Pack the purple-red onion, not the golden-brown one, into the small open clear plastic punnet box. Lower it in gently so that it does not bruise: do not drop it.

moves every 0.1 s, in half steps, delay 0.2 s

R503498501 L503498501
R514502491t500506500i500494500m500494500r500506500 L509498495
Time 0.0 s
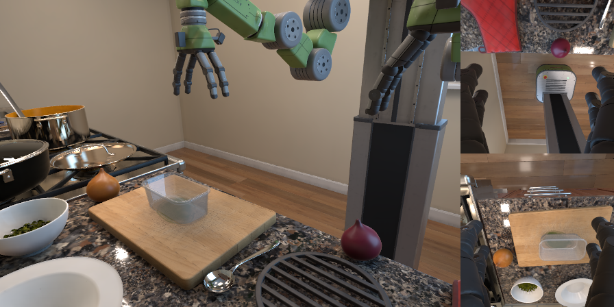C518 R481522433500600500570500429126t518426647i518574647m482574647r482426647e540487476 L566522342500600500430500571126t518574647i518426647m482426647r482574647e615485396

R531510474498500501500t500512500i500489500m500489500r500511500 L519500487
R552518454499500503500i500489500m500489500r500511500 L529500475
R570522435499500503500t500509499i500490499m500490499r500511499 L540498464
R580526425497500503500t500506500i500489500m500489500r500511500 L547498458
R581528423t500505500i500491500m500491500r500504500 L547498458
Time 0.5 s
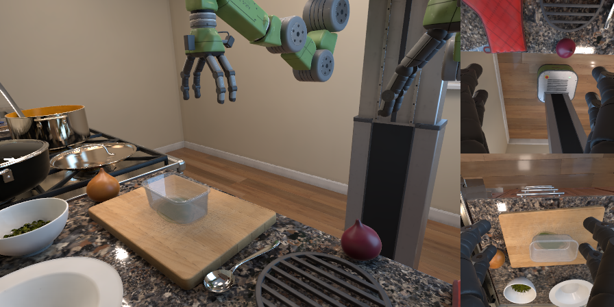C518 R491525424499600499570500429107t518439647i518561647m482561647r482439647e545491473 L571521337500600500430500571126t518574647i518426647m482426647r482574647e617484394

R580528425496500501500t500506500i500495500m500495500r500505500e532528470 L545500459
R578528426496500501500t500500501r500502500e532522470 L544500461
R576528426497500503500t500506501i500484500m500484500r500518500e532516470 L539498465
R576528426497500503500t500499500i500499500m500499500r500502500e532510470 L534498469
R578526426494500502500t500502499i500497500m500497500r500503500e528514467 L527496475e504496486
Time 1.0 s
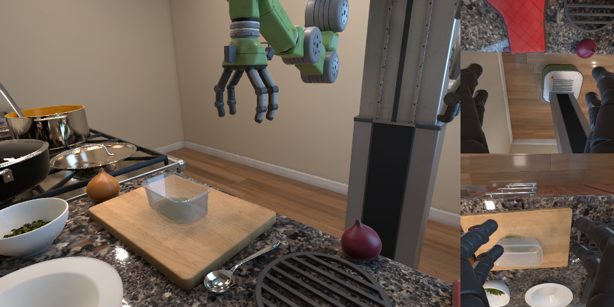C518 R512533403496600497570501429090t518444647i518551647m482551647r482449647e554499465 L583522325500600501430500571126t518574647i518426647m482426647r482574647e621483388

R578528428494500502500t500501499i500507500m500507500r500493500e527520463 L522498484e506500487
R576528428 L513498493e501502491
R576528426496500501500
R576530426494500502500
R574534427495498504500 L499498504
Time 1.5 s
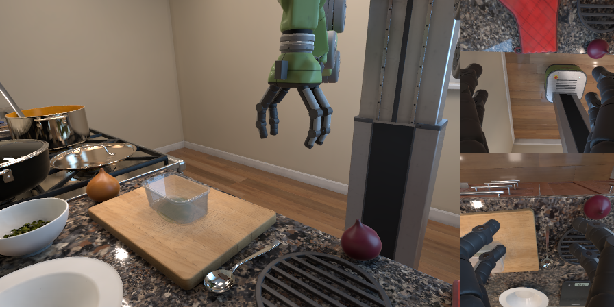C518 R533541382494600495570501429088t518448647i518551647m482551647r482448647e562502454 L588522321500600500430500571126t518574647i518426647m482426647r482574647e623483385

R571540430495498504500
R569546431494500502500
R557550439
R542554451494500502500
R525550470
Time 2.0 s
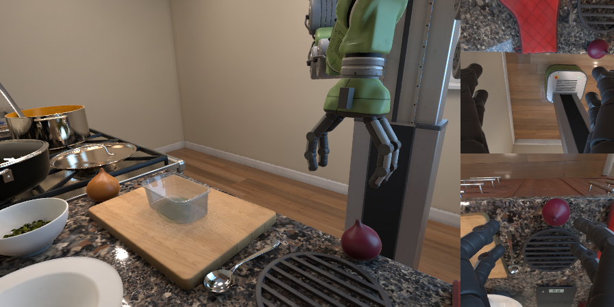C518 R551553362491599493570501429088t518448647i518552647m482552647r482448647e570507441 L588522321500600500430500571126t518574647i518426647m482426647r482574647e623483385

R512542485
R501526496
hold
R499500504498500501500
hold
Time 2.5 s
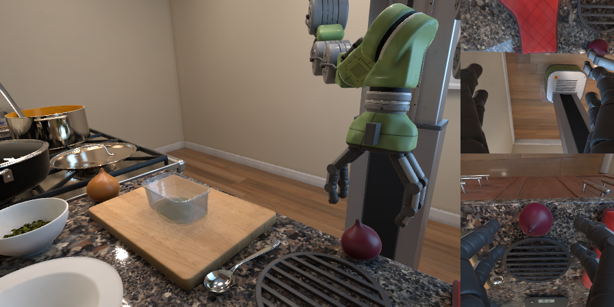C518 R555562356491599491570500429088t518448647i518552647m482552647r482448647e572510439 L587522321500600500430500571126t518574647i518426647m482426647r482574647e623483385

hold
R499498503
hold
L500496506
hold
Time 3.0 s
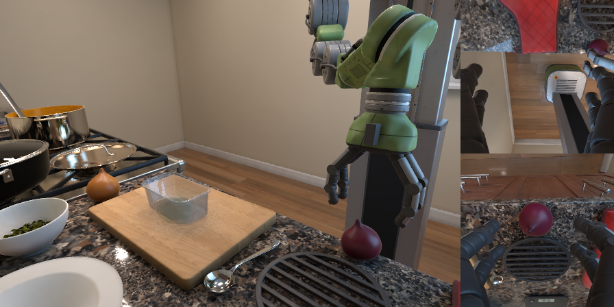C518 R555563356490599490570500429088t518448647i518552647m482552647r482448647e572510439 L587522321500600500430500571126t518574647i518426647m482426647r482574647e623483385

hold
hold
R496528501t500507500i500498499m500498499r500502499
R492558501t500508500i500496499m500496499r500504499
R489568500i500496500m500496500r500504500
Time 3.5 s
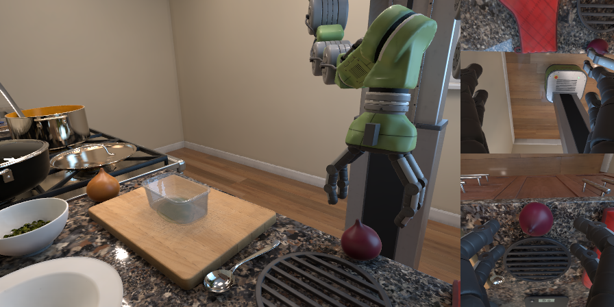C518 R554565356490599490571500429087t518449647i518552647m482552647r482448647e572511439 L587521321500600500430500571126t518574647i518426647m482426647r482574647e623483386

R491560499t500502500i500495500m500495500r500505500
R496546499i500494500m500494500r500506500
R498530501i500495500m500495500
R499514504t500501500i500495500m500495500r500505500
Rt500503500i500495500m500495500r500505500
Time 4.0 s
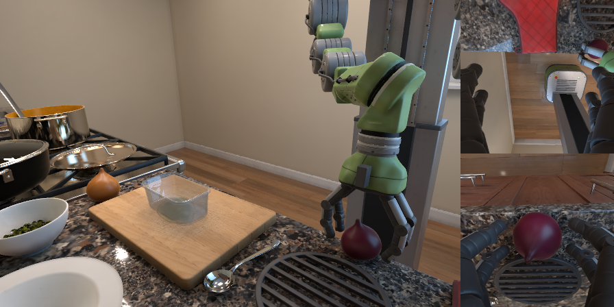C518 R553580355490599491570500429073t518455647i518544646m482544646r482456646e571515438 L587521321500600500430500571126t518574647i518426647m482426647r482574647e623483386

Rt500504500i500495500m500495500r500505500
Rt500505500i500495500m500495500r500505500
Rt500505500i500495500m500495500r500505500
Rt500505500i500495500m500495500r500505500
Rt500505500i500495500m500495500r500505500
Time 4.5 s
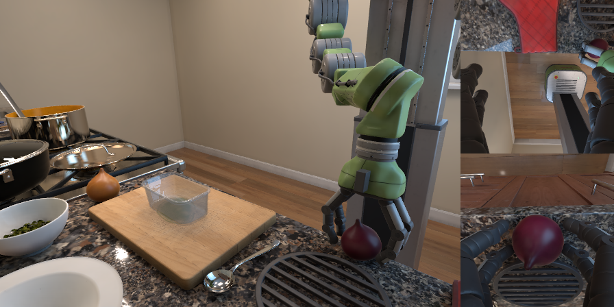C518 R553580355490599490570500429061t518460647i518537646m482537646r482462646e571516438 L587521321500600500430500571126t518574647i518426647m482426647r482574647e623483386

R500496506t500505500i500495500m500495500r500505500
Rt500505500i500495500m500495500r500505500
Rt500505500i500495500m500495500r500505500
Rt500505500i500500501m500501500r500499500
Rt500502500i500501500m500501500
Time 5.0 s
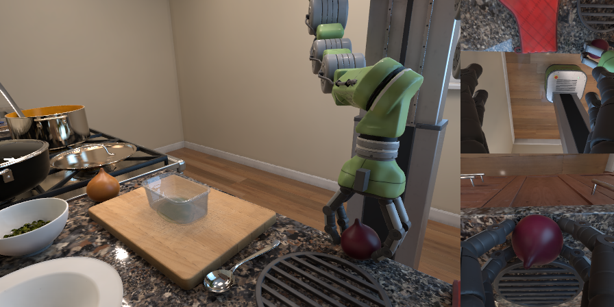C518 R553580356490599490571500429048t518468647i518532647m482532647r482467647e571516438 L587521321500600500430500571126t518574647i518426647m482426647r482574647e623483386

Rt500503499i500493499m500493499r500507499
Rt500506498i500486496m500485497r500513497
R499488504t500510497i500481495m500481495r500517496
R499472504i500484496m500484496
R496450506
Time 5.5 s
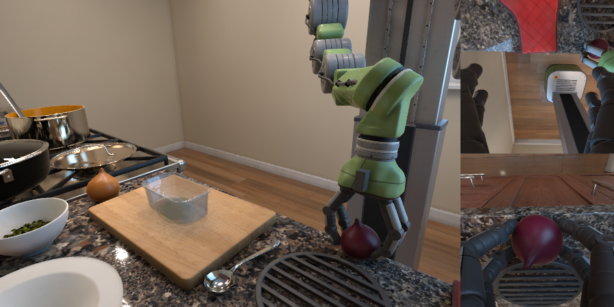C518 R552579356490599490570500429045t519469646i518530646m482530646r482468646e571516439 L587521321500600500430500571126t518574647i518426647m482426647r482574647e623483386

R492430507
R479416512
R459410521
R437416531
R419434539
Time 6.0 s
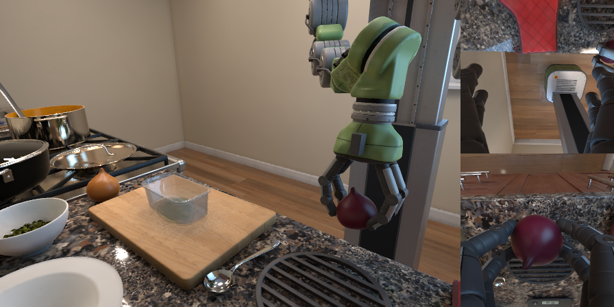C518 R548561358490599490571500429044t519469646i518530646m482530646r482468646e569511440 L588521321500600500430500571126t518574647i518426647m482426647r482574647e623483386

R405458544
R398478547e451486517
R398490547e449490518
R398498547e449492518
R398498547e448492516
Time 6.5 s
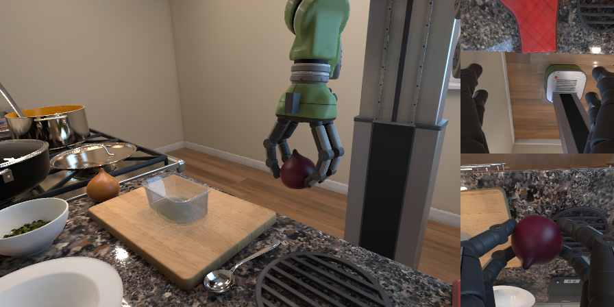C518 R523551368491599490571500429044t519469646i518530646m482530646r482468646e557507445 L587521321500600500430500571126t518574647i518426647m482426647r482574647e623483386

R398496547e448490514
R398498547e447488512
R397498549e445484513
R396498548e445478513
R398498547e443474512
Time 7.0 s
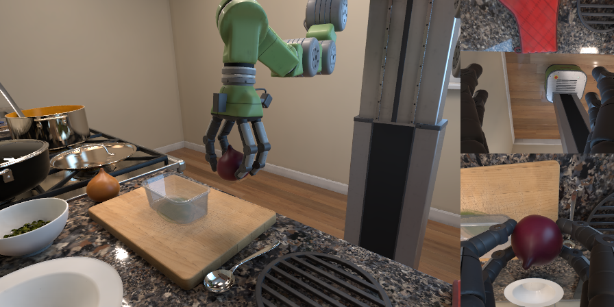C518 R495551380491599490571500429044t519469646i518530646m482530646r482468646e543504450 L587521321500600500430500571126t518574647i518426647m482426647r482574647e623483386

R407502543e447474512
R420510539
R439516530
R459516521
R477512514
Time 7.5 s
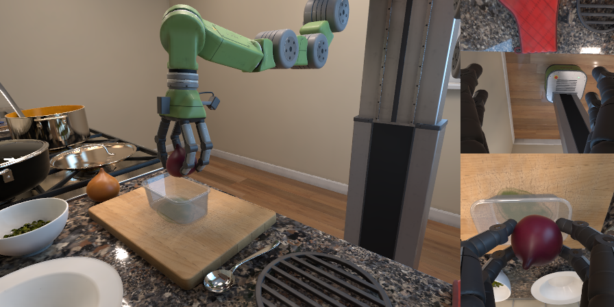C518 R471554390491599490571500429044t519469646i518530646m482530646r482468646e530499452 L587521321500600500430500571126t518574647i518426647m482426647r482574647e623483386

R493504509
hold
hold
hold
L501498504
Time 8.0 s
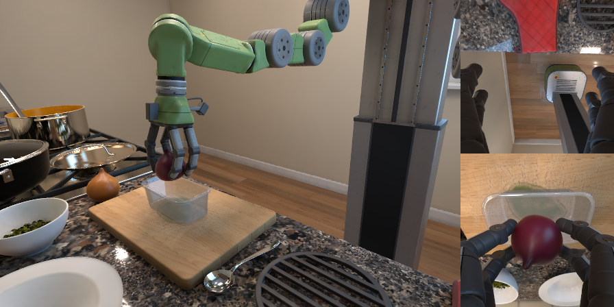C518 R467556392490599490571500429044t519469646i518530646m482530646r482468646e528499453 L587521321500600500430500571126t518574647i518426647m482426647r482574647e623483386

hold
R505498502
hold
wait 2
R504516505
R505534507
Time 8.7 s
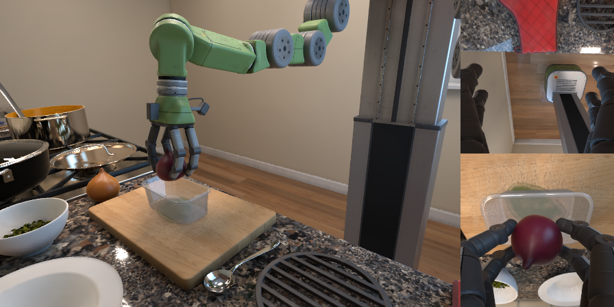C518 R468556391490599490570500429044t519469646i518530646m482530646r482468646e529499453 L587521321500600500430500571126t518574647i518426647m482426647r482574647e623483386

R505548507500498500500
R502550506
R503548503
R503540503
R503528503498500501500
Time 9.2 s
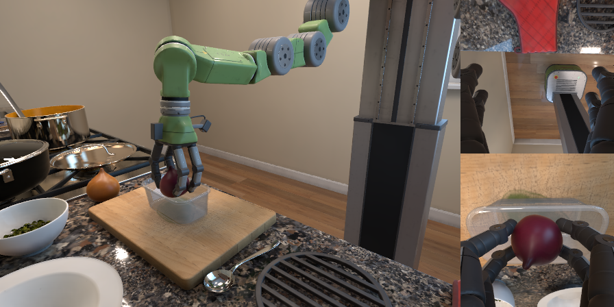C518 R468568392490599491571500430044t519469646i518530646m482530646r482468646e529504453 L587521321500600500430500571126t518574647i518426647m482426647r482574647e623483386

R501516504
R501506504
hold
hold
hold
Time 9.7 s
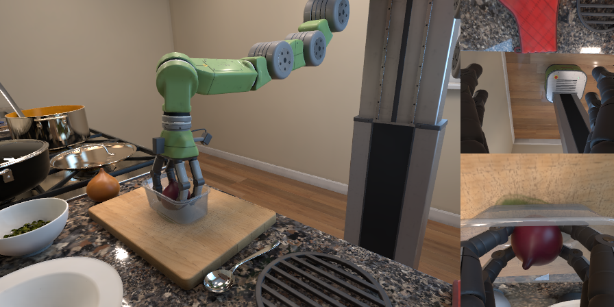C518 R468573392490599490571500430044t519469646i518530646m482530646r482468646e529506453 L587521321500600500430500571126t518574647i518426647m482426647r482574647e623483386

hold
R504500505
R504502505
R503504503
R503504503
R504508505
R502510506
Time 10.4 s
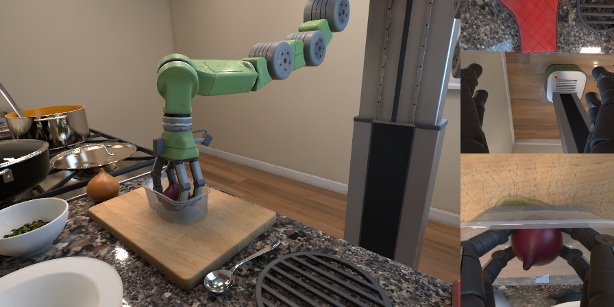C518 R468574392490599490571500430044t519470646i518530646m482530646r482468646e529506453 L587521321500600500430500571126t518574647i518426647m482426647r482574647e623483386

R501498504
hold
hold
hold
hold
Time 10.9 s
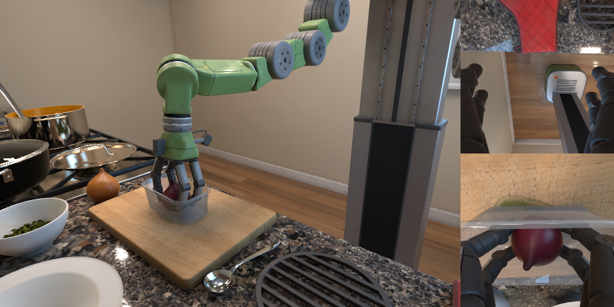C518 R468574392490599490571500430044t519470646i518530646m482530646r482469646e529506453 L587521321500600500430500571126t518574647i518426647m482426647r482574647e623483386

hold
Rt500507499i500488498m500488498r500513498
Rt500503499i500495499m500495499r500505499
R504498505t500499500i500501500m500501500r500499500
Rt500499500i500501500m500501500r500499500
Rt500498500i500502500m500502500r500499500
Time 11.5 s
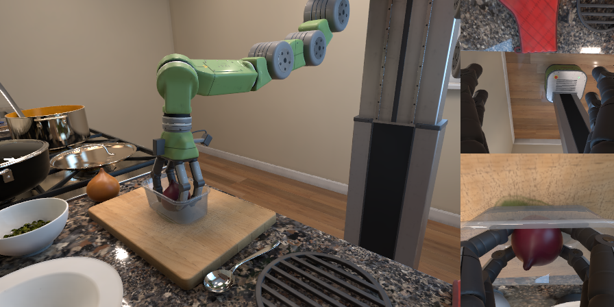C518 R468574392490599490571500430045t519469646i518530646m482531646r482468646e529506453 L587521321500600500430500571126t518574647i518426647m482426647r482574647e623483386

Rt500498500i500502500m500502500r500498500
Rt500495500i500506500m500505500r500495500
R501498504t500494500i500508500m500507500r500493500
Rr500495500
Rt500497500i500504500
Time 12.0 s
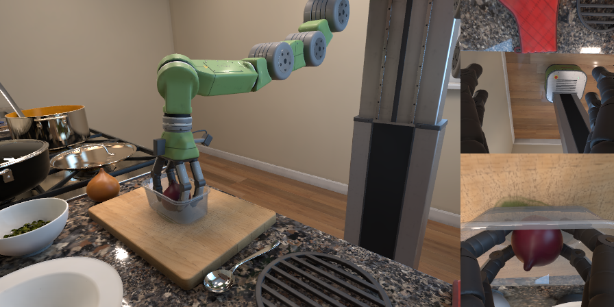C518 R468574392490599490571500430056t519464646i518536646m482536646r482463646e529506454 L587521321500600500430500571126t518574647i518426647m482426647r482574647e623483386

hold
R503496503
R503494503
R504486505
R504476505
R502460506
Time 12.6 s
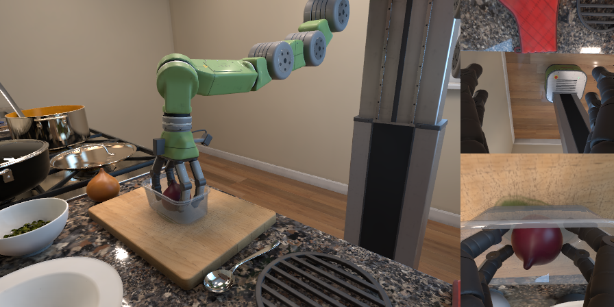C518 R468573392490599490571500430063t519461646i518540646m482539646r482460646e529506454 L587521321500600500430500571126t518574647i518426647m482426647r482574647e623483386

R502442506
R505424509
R511412513
R521410522
R529416534
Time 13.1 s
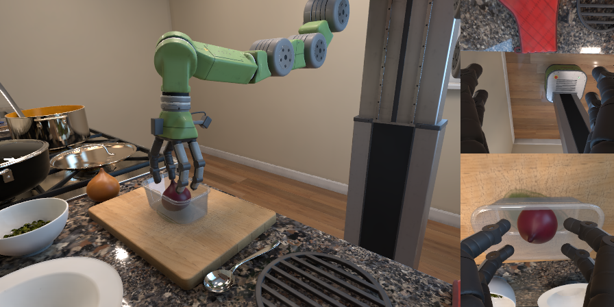C518 R469559393490599489571500430063t519461646i518540646m482539646r482460646e530503455 L587521321500600500430500571126t518574647i518426647m482426647r482574647e623483386

R530430538
R527448535
R516470522
hold
hold
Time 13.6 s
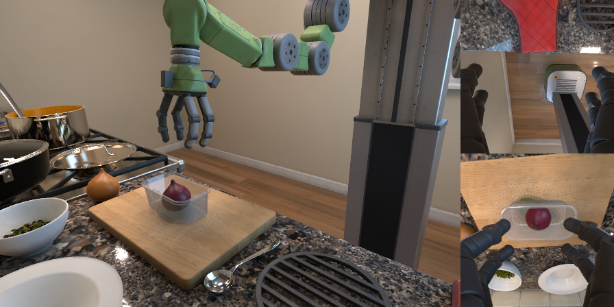C518 R475540400490599489571500430063t519461646i518540646m482539646r482460646e534501460 L587521321500600500430500571126t518574647i518426647m482426647r482574647e623483386

hold
hold
R504498505
R504498505
hold
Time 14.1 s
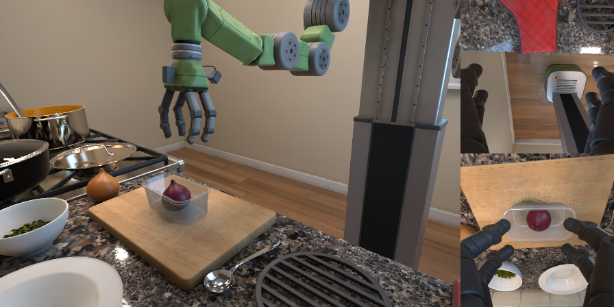C518 R475540400490599490571500430063t519461646i518540646m482539646r482460646e534501460 L587521321500600500430500571126t518574647i518426647m482426647r482574647e623483386

hold
hold
hold
hold
hold
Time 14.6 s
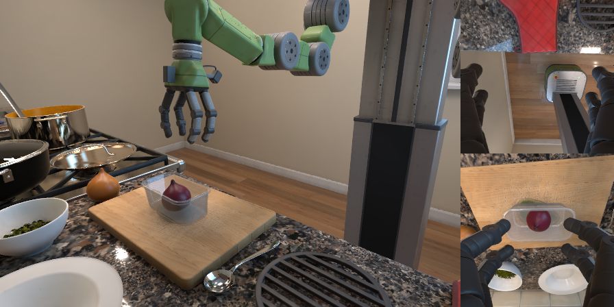C518 R476540400490599490571500430063t519461646i518540646m482539646r482460646e534501459 L587521321500600500430500571126t518574647i518426647m482426647r482574647e623483386

hold
hold
hold
hold
hold
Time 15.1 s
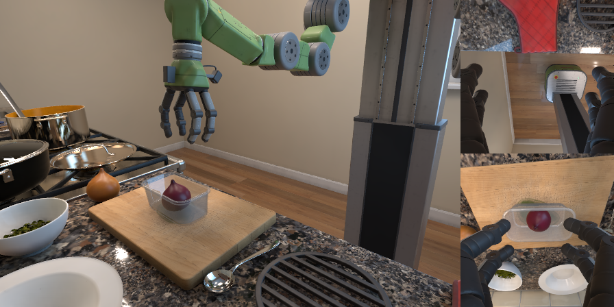C518 R476540400490599490571500430063t519461646i518540646m482539646r482460646e534501460 L587521321500600500430500571126t518574647i518426647m482426647r482574647e623483386

hold
hold
hold
hold
hold
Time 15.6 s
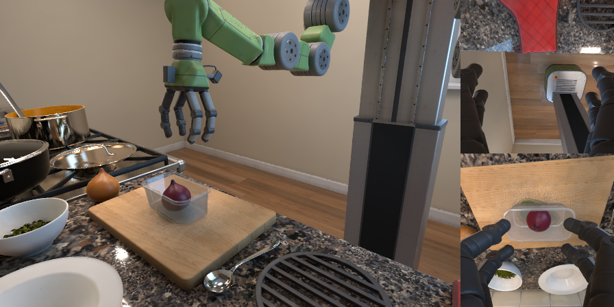C518 R476540400490599490571500430063t519461646i518540646m482539646r482460646e534501459 L587521321500600500430500571126t518574647i518426647m482426647r482574647e623483386

done
